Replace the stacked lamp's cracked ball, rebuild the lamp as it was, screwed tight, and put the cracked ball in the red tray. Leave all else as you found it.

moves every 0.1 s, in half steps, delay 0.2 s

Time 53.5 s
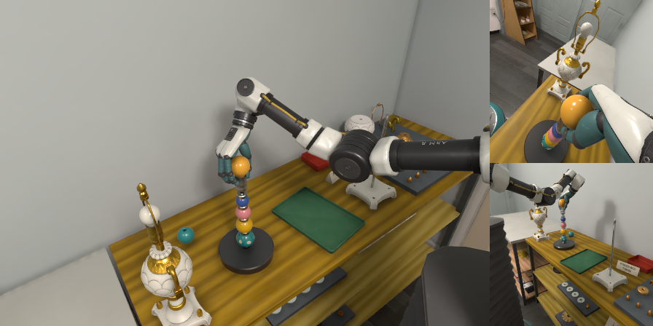C535 R489638426516596479420500439025t515526624i523566625m506567624r490543556l478542551e558610404

R504500498500574500500
R506500497500574500500i499492498
R506500497500570500500
R503498497500556500500
R503498497500540500500
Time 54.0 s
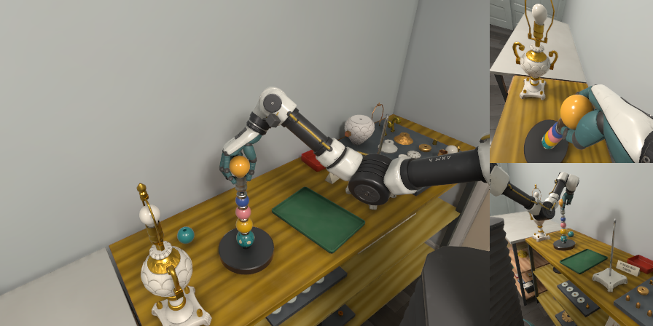C535 R489638426502596474400500495024t515527624i524566625m506566624r490543556l478542551e571628402

R503496497500520500500
R501492496
R500490497t501513497i499495499m500495498
R501488499
Rt501516496i499494499m500494498
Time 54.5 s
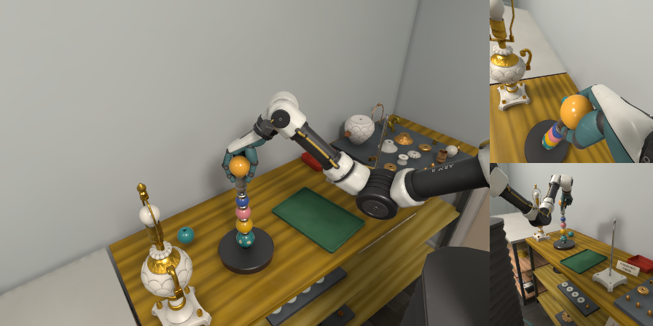C535 R489638426494596474403501525024t515527624i524566625m506566624r490543556l478542551e574633398

Rt502518495i499492498m500492497
Rt502520494i499491497m500491497
hold
Rt501515496i499493498m500493497
R503490497499504501500t500505499i500498500m500498499
R503490497494508503500t500499500i500501500m500501500
R503492500486520506500t500497500i500503500m500503500
R504498501478534509500t501495500i500505500m500505500
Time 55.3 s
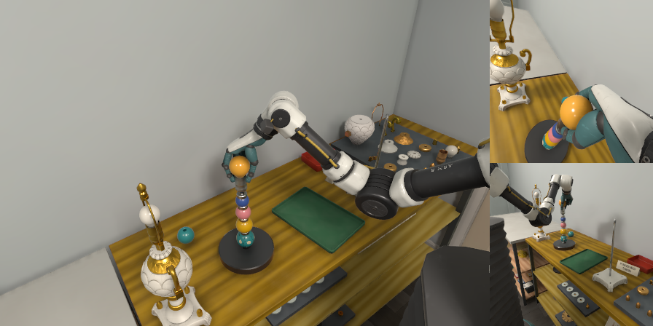C535 R489638426494596474403501526025t514526624i524566625m506567624r490543556l478542551e574633398

R509506502469548515500t501489500i500513500m500512500r500498503l500498504
R511510502461560521500i500510500m500509501r500499503l500499503
R513510501462564530500t500494500r500498507l501498506
R511510497465564535500m500502500r500500504
R511510494470564538500r500500503l500500503
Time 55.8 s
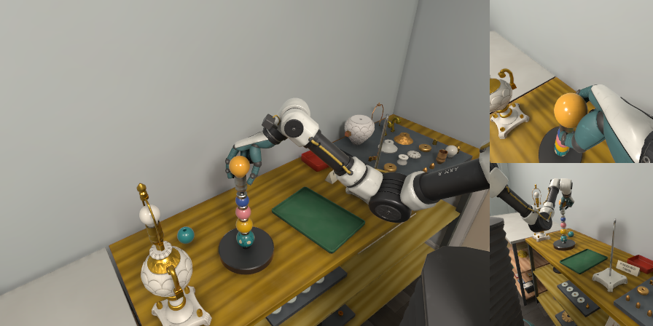C535 R490638427470586459419500559047t515516624i524578625m506577625r490542558l478540553e585639399

R510512490475564539500m500501500r500500502l500500502
R508510488480558539500r500500502
R505508491486550536500r500500502
R504508493491542530500r500500502l501500501
R503506494495532523500
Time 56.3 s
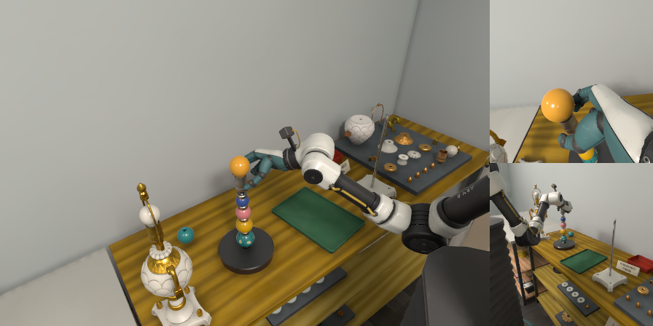C535 R491640426422556471465500594050t515514624i524579625m506580625r490541564l478539558e600652383

R501502496498522514500r500499501
R500502497499514510500
R500500497
hold
hold
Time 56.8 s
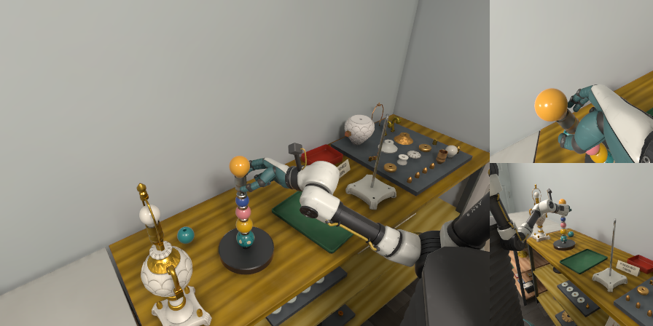C535 R491641426408538492492500600050t515514624i524579625m506580625r490541566l479539559e600656367

hold
hold
hold
R499496499
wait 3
R500496497500498500500t500512500i500488500m500488500
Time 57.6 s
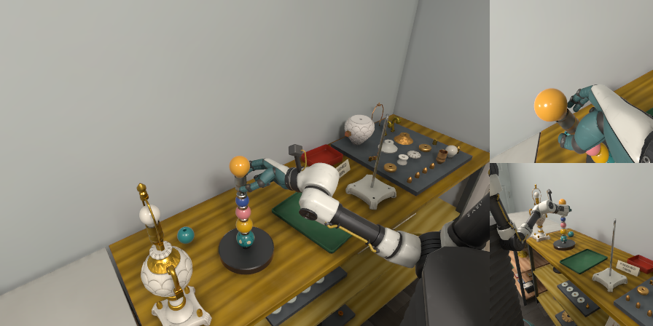C535 R491641426408538492492500600050t515514624i524579625m506580625r490540566l479539559e600656367

R499496499501494501500
R499496499501490501500t500511500i500488500m500488500
R500498500500490500500t500508500i500495500
R500498500500484500500t500499500i499500500m500499500
R499498501500476500500t501512497i499495499m500494498r500500499l500500499
R499498504500464500500t502525492i498488497m500488495r500500497l500500497
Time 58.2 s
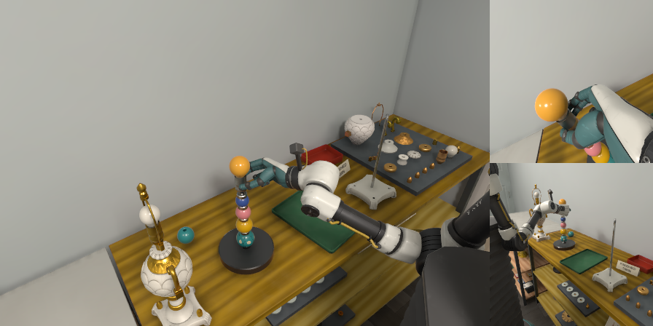C535 R491641426408537487486500599029t515524625i524567626m506568626r490540566l479539559e602656370

R497498506500454500500t503535486i498483494m500483492
R496498507501452499500t503533487m499484493r500500497
R496498504501452499500t503534486i498482494m499482493r500500497l501501498
R496498504500452500500l501501498
R495498506500452500500r500500497l501501498
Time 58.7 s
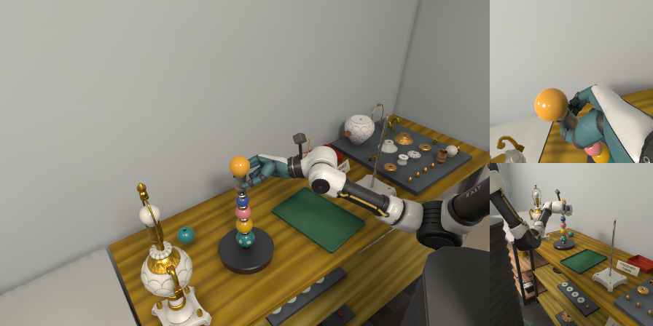C535 R490641427418537457453500588026t516526624i524566625m507567625r490540563l479539557e610651391

R493498505501454499500t502533487l500500498
R493498505501452499500t501532488i498484495m499484494r500501497l500500498
R493498505501450499500t501530489i498486495m499486494l500500498
R492498503500448500500t500528490i498486496m499486495r500501498l500501498
R492498503500450500500t500527491i498487496m499487495r500501498
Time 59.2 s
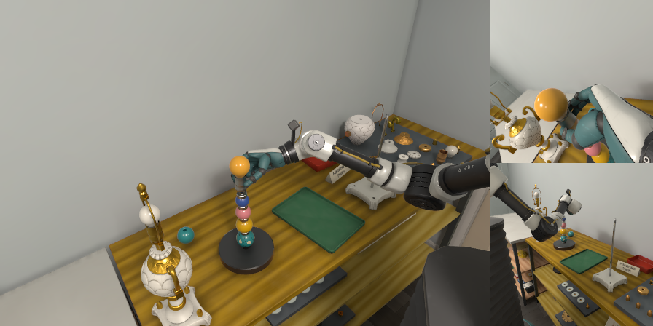C535 R490641427445537425420500559025t516525624i524565625m507566625r490540559l479540553e606638410

R492498503500454500500t500526491
R493496499503464500500t500525492i498488496r500501499l500501499
R496496496503476500500t499525492m499488495r499501499
R498496496501484499500
R500494497501492499500t500527491
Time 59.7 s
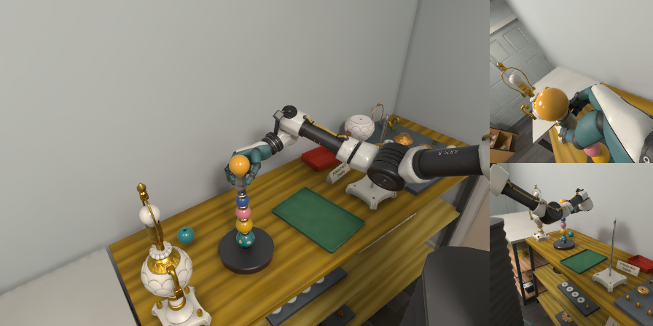C535 R489641428482537409402500519026t516525624i524565625m506566625r490542556l478542551e581623414

R500492497t500529490i498487496m500487495r500501500
R501492496t501530489
R501492496t501531489m500486494
R501494496500500500500
hold
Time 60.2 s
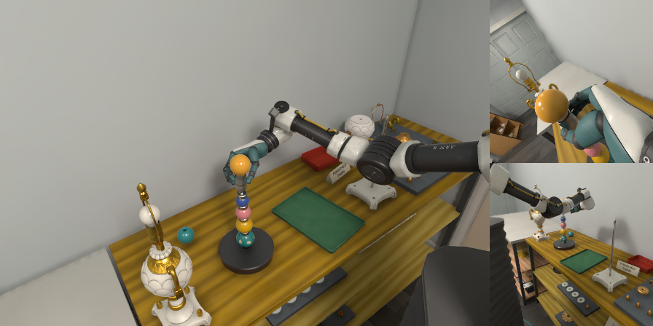C535 R489640427487537408401500514026t514525624i524565625m506566625r490543556l478542551e578620414

hold
Rt504529490
hold
R504496496
hold
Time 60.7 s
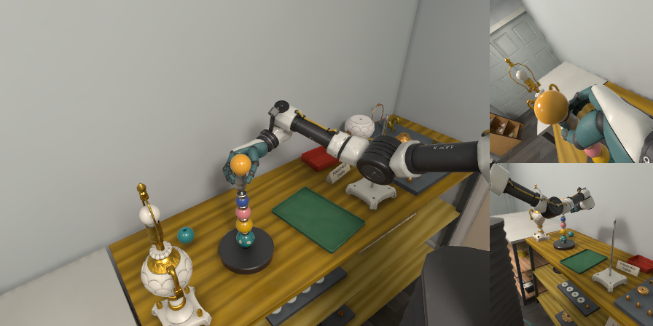C535 R489640427487537408401500514026t513525624i524565625m507567625r490543556l478542551e578620414

hold
R503494497
R503482497
R504470496
R508466497504500498500
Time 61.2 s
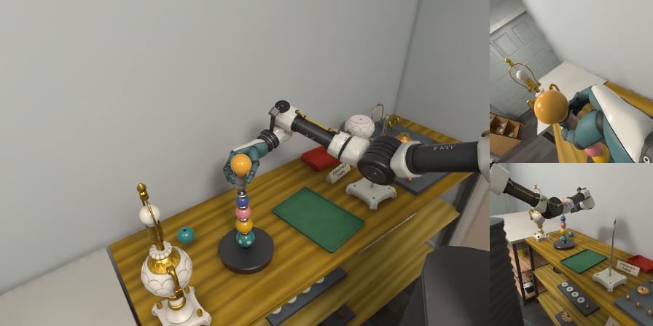C535 R489639427487537408401500514026t514525624i524565625m507567625r490543556l478542551e579621415

R514470499508502497500
R530494503514506494500
R547522508521508489500t505530490
R564540513529510486500
R573550516536512484500
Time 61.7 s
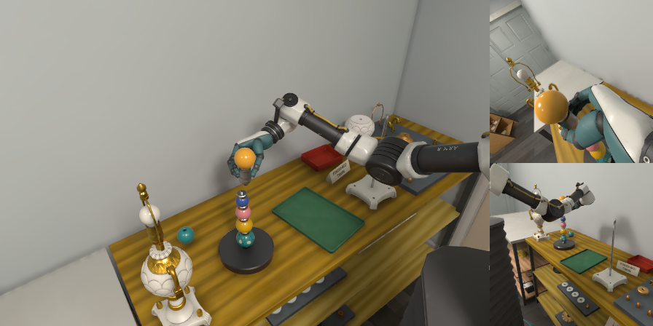C535 R494636429486545412401503517026t514525624i524565625m507567625r490543556l478542551e585623416

R576554513538514483500
R576556513539514481500
R576558515539514481500
R576558515539514481500
R574558514539512481500
